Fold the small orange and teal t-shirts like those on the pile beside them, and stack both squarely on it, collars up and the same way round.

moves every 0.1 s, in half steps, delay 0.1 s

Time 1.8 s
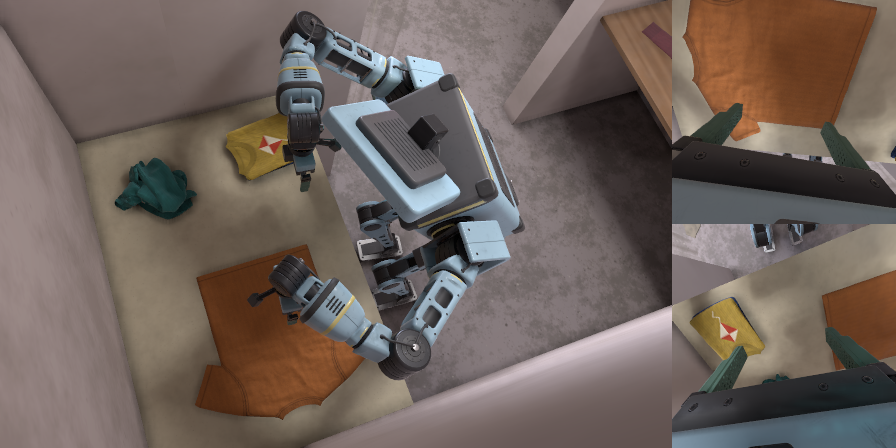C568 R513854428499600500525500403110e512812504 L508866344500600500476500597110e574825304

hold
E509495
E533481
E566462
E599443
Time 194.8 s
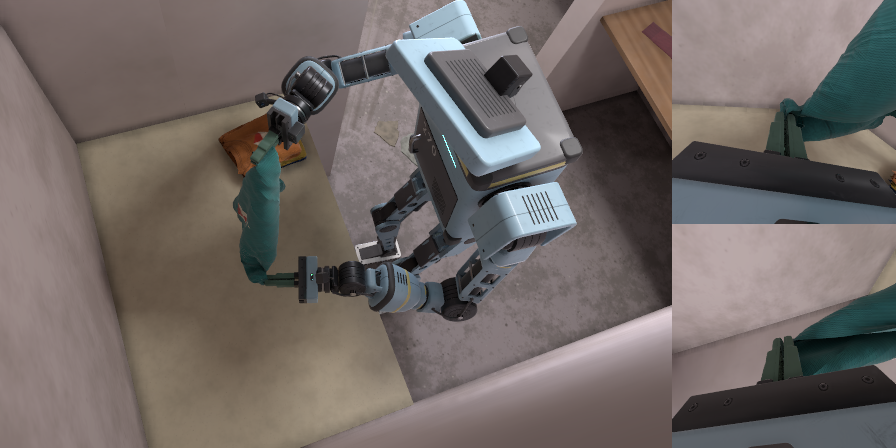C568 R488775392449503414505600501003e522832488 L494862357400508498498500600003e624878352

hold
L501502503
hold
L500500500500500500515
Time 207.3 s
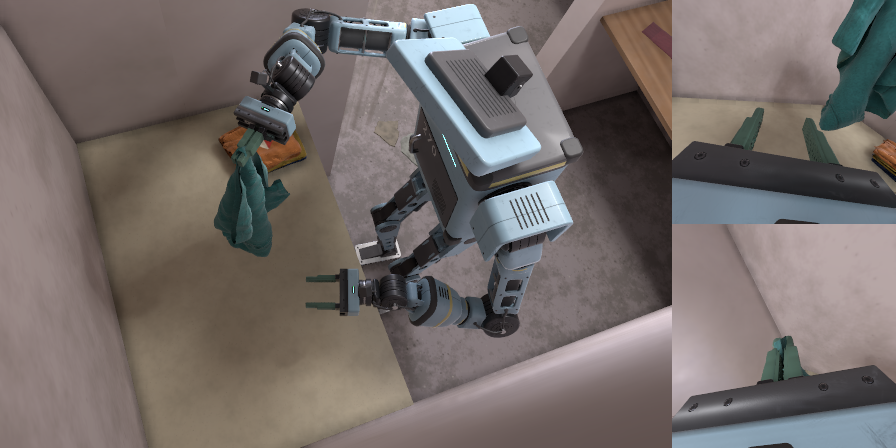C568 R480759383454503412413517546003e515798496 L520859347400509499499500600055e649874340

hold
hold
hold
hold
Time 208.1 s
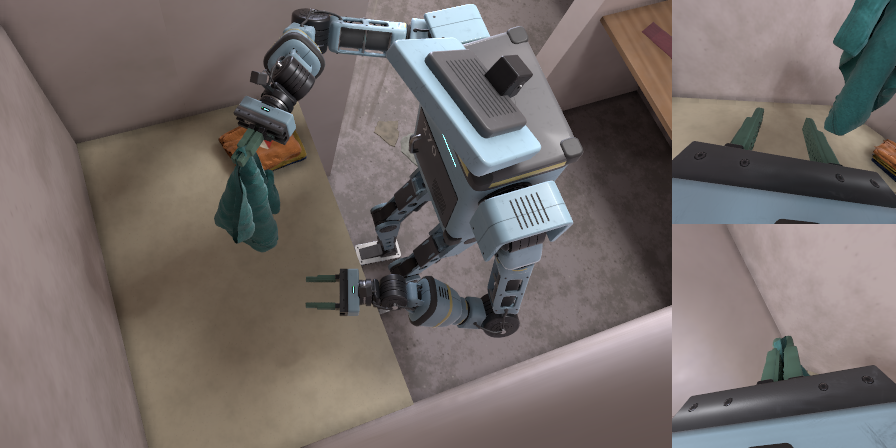C568 R480759383454504412413517546003e515798496 L520859347400509499499500600055e649874340

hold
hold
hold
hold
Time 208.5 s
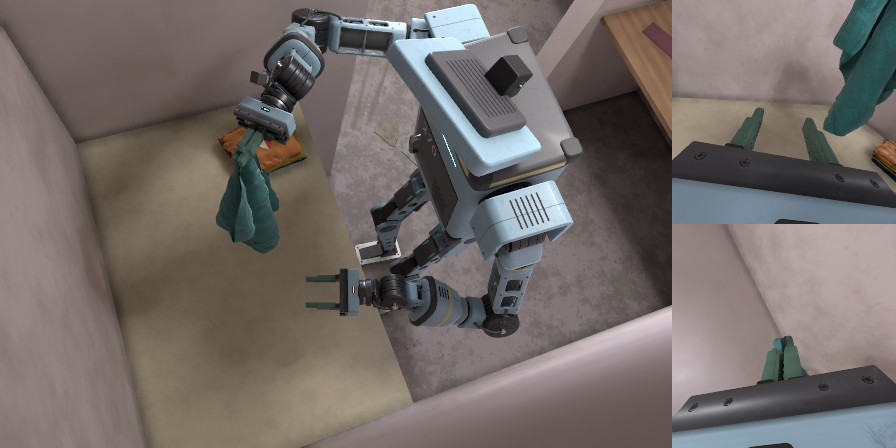C568 R480759383454503412413517546003e515798496 L520859347400509499499500600055e649874340

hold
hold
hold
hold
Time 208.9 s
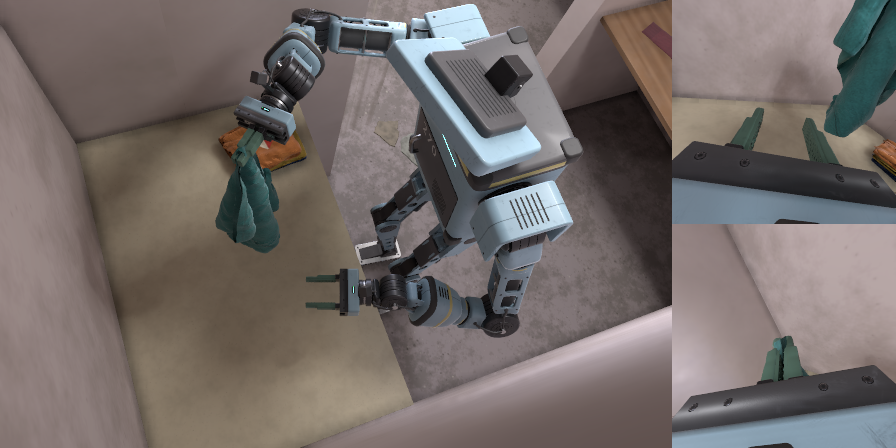C568 R480759383454504412413517546003e515798496 L520859347400509499499500600055e649874340

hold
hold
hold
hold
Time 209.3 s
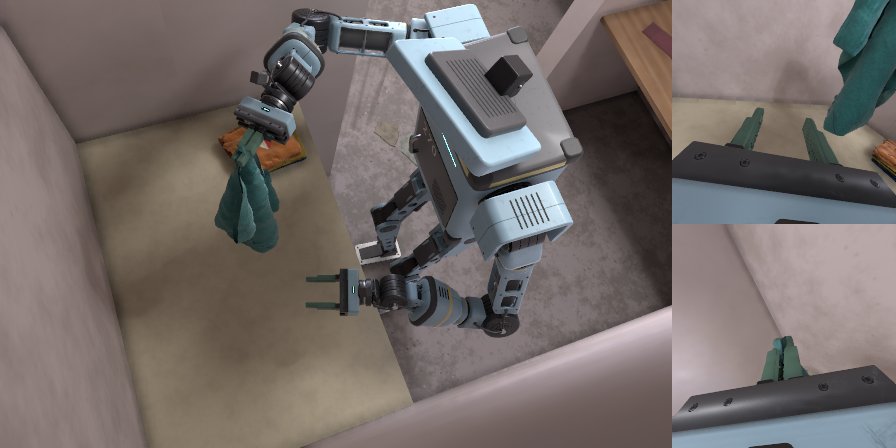C568 R480759383454504412413517546003e515798496 L520859347400509499499500600055e649874340

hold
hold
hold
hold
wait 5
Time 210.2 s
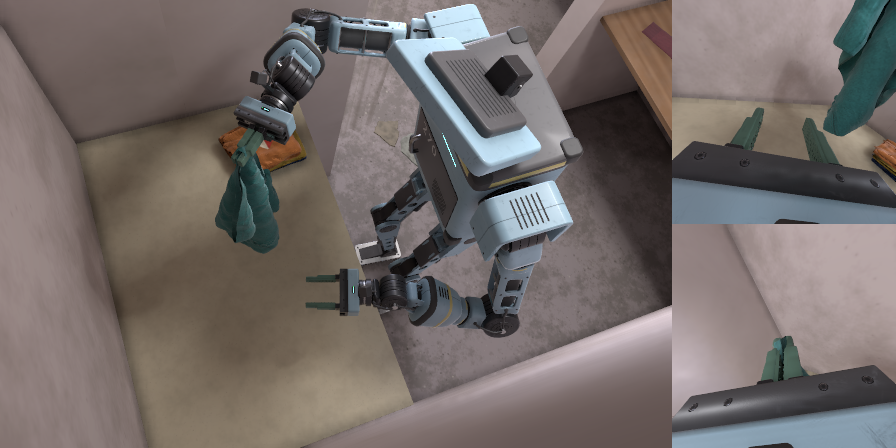C568 R480759383454504412413517546003e515798496 L520859347400509499499500600055e649874340

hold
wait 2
Le499508516
Le498516537
Le497518546
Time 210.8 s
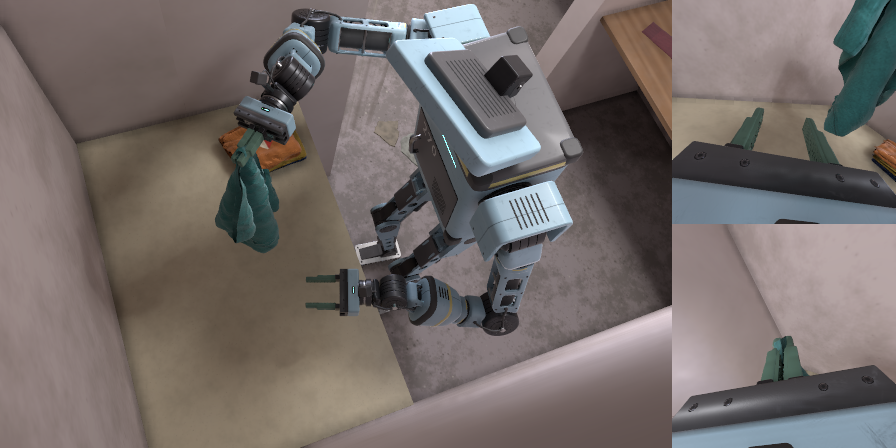C568 R480759383454504412413517546003e515798496 L520859347400509499499500600055e649874341

Le496516547
Le494516551
Le493514552
Le489514555
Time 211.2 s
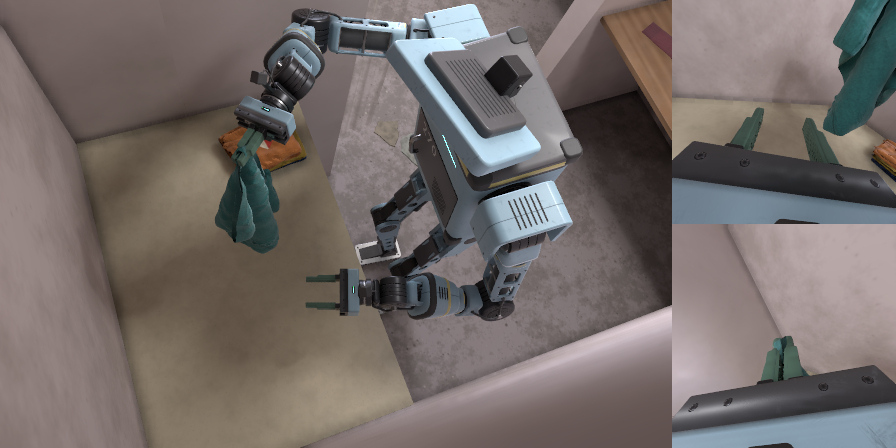C568 R480759383454504412413517546003e515798496 L520859347400509499499500600055e648879354

Le490510541
hold
hold
hold
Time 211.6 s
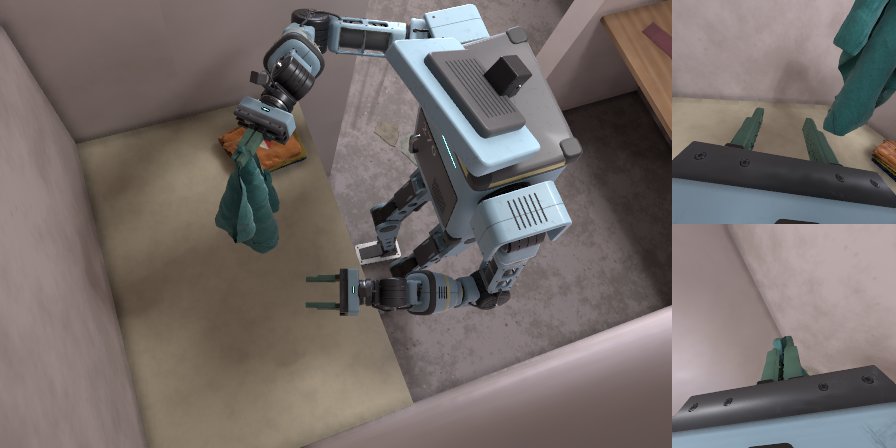C568 R480759383454503412413517546003e515798496 L520859347400509499499500600055e647880359

hold
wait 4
L492496505499508497500
L485490509499516494500
L482488510500518493500
